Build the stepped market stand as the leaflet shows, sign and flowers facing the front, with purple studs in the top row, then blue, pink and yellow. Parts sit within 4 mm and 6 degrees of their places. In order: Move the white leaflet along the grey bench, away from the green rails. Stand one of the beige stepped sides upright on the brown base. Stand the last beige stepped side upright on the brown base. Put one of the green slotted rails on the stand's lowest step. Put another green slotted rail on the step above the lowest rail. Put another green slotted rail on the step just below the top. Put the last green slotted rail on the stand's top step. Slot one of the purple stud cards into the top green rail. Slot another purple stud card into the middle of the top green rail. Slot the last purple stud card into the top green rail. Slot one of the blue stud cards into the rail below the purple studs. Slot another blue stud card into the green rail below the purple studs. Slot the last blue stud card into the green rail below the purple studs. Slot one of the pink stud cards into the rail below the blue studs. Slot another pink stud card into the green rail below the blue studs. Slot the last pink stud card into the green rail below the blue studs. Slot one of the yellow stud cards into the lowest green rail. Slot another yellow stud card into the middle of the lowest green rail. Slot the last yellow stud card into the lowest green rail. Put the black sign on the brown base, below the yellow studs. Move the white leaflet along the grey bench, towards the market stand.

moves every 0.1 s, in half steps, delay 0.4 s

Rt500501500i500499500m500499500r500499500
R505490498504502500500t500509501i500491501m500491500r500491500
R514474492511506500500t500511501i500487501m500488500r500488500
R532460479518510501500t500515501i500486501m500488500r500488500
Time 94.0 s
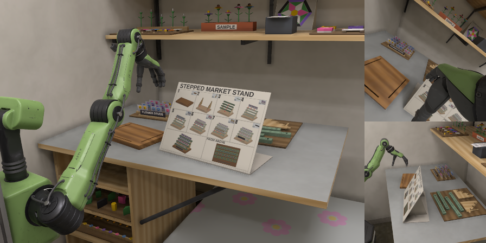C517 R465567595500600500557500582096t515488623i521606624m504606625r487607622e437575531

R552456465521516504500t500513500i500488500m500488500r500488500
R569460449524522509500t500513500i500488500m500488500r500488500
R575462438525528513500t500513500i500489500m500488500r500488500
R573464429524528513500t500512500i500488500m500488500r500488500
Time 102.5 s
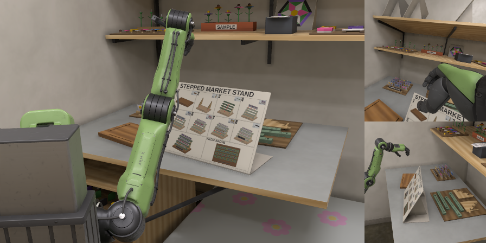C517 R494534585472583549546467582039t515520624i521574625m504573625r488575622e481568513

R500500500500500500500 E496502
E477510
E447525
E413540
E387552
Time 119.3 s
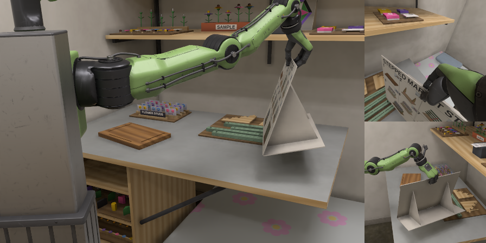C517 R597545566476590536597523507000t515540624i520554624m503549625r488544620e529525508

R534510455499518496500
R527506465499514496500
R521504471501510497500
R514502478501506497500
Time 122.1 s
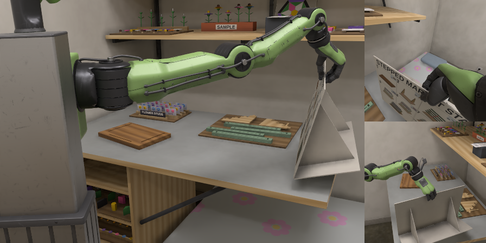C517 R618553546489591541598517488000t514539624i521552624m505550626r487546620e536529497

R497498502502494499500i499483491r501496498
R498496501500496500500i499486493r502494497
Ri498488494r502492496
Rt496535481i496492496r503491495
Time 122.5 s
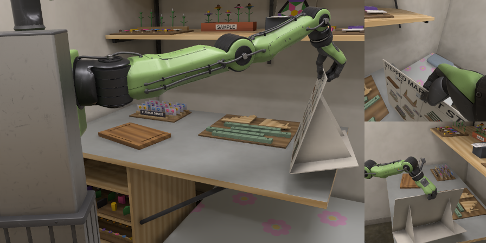C517 R617552547484590541598518499000t514539624i520553625m506550625r488544618e536524496

R497496499500500500500
Rt497534482i497487494
R497502499i498483492m499489494r499496497
R499516498i499480491r498499498e500516500
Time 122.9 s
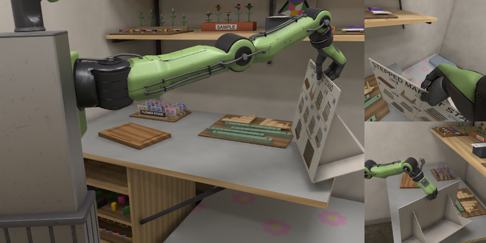C517 R617553547483590541598517503000t513539624i524552624m506550625r488547620e536524496

R499532498t498532482i501478489m500490494e500534500
R499540498t499532483i503476488m503492496r500498498e500542500
R498540501i500480490e500542500
R497530499i499485493e500538500
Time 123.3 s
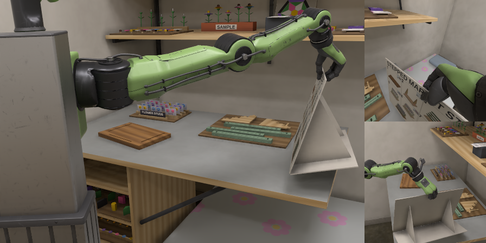C517 R617553547483590541598517503000t513540623i518555625m504550625r490544618e536524496

R496514498t500533482m502490494e500522500
hold
Ri497488494
Ri496489495
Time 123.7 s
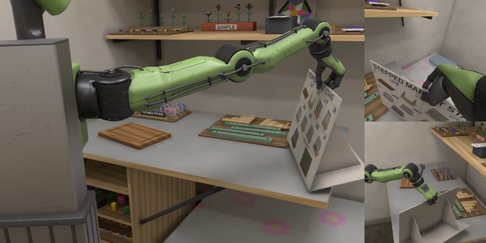C517 R617562547483590541598517503000t512539624i520552624m503550626r488548620e536532496

hold
R497500499t501530485i498487494m503491495r501494497
Rt500514495i500494498m501496498r501498499
Rt500499500i501500500m499500500r500501500
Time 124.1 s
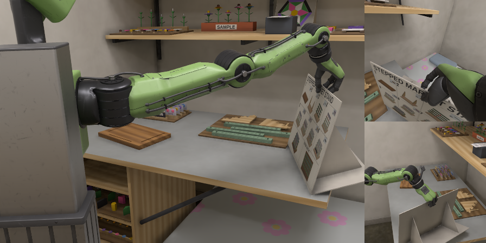C517 R617564547483590541598517503000t512539624i524553624m502550625r488548619e536535496

Rt500498500i501501500m499502500r500502500
Rt499497500i500503500m499503500r500503500
Rt500497499i500504499m500504499r500504500
Rt501491500i500510500m499512500r499511501
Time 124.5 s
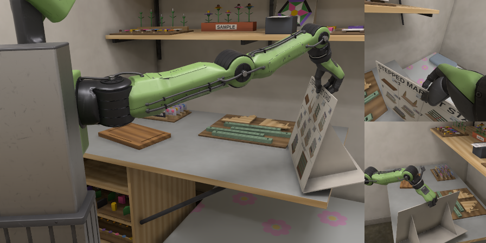C517 R617564547483590541598517503000t512539624i522554625m503551625r488547619e536535496

Rt502484500i500519500m499516500r499521502
R500500500t502487501i500522500m501516501r499518502
Ri498518499m502510500
Rt501498500i498505500m502505499r501505500
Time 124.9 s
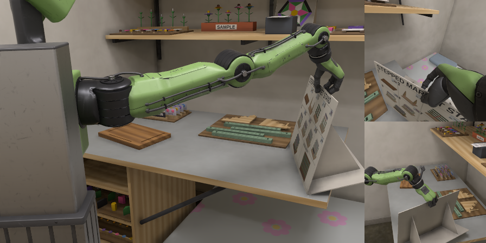C517 R617564547483590541598517503005t512536624i523557625m501554625r488551619e536535496

Ri499494501m502502499
Rt501500500i500491501m502500499
hold
Ri500496500m501499500
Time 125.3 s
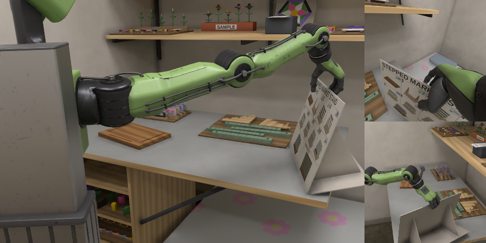C517 R617564547483590541598517503039t514522624i522580625m502572626r487571621e536535496

Ri500497500
Ri500497500
hold
R504500499502500499500
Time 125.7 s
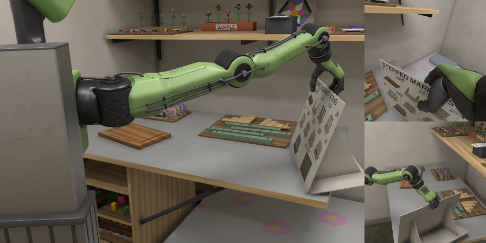C517 R617564547483590541598517503038t515521624i521575626m504574625r488573621e536535496

R512500497504500495500
R523502494503502491500
R530506491505504487500i499499499
R530508491505504487500
R524508493504504488500
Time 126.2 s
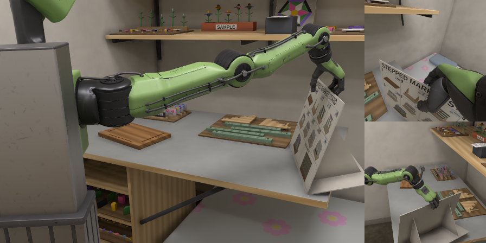C517 R617564547484590541599516503036t515521624i521572626m505573625r488573621e536535495

R521508495502504489500i500499500e502504496
R522508497502504492500
R519510496500504490500e502498499
R517512496500506490500
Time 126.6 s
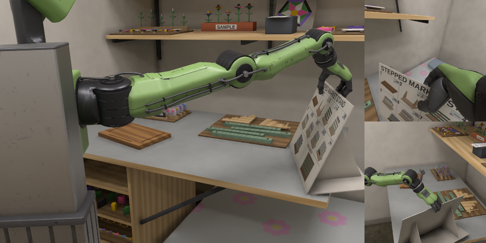C517 R624565546493589545600508501036t515521624i520572625m505573625r488573621e537535494

R516512499499506491500
R517510500498506489500
R518514498498506487500i501500500
R521516498498508487500e501516504
